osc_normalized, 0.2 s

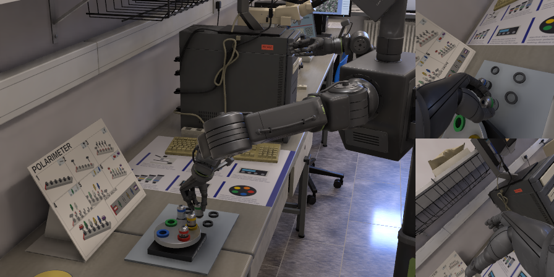R 442 -272 471, 48 86 -15, 87 -49 -6, 81, tips 13 -10 103, 18 89 104, 3 90 105, -11 90 102, -24 88 86. L 480 257 83, -19 2 -98, -97 13 20, 20, tips 12 -22 104, 21 -54 106, 5 -55 105, -8 -34 49, -18 -33 44. Base. Camera -402 1450 871, 54 -76 -36, -81 -58 0

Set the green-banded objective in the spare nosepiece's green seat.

[0.000, 0.000, 0.000, 0.000, 0.000, 0.000, -1.00, 0.000, 0.000, 0.000, 0.000, 0.000, 0.000, 0.000, 0.000, 0.000, 0.000, 0.000, 0.000, 0.000, 0.000, 0.000, 0.024, 0.092, 0.046, -0.002, 0.004, 0.602, 0.87, 0.000, 0.000, 0.000, 0.000, 0.000, 0.000, 0.000, 0.000, 0.000, 0.000, 0.000, 0.000, -0.001, -0.006, 0.000, 0.000, 0.000, 0.000]
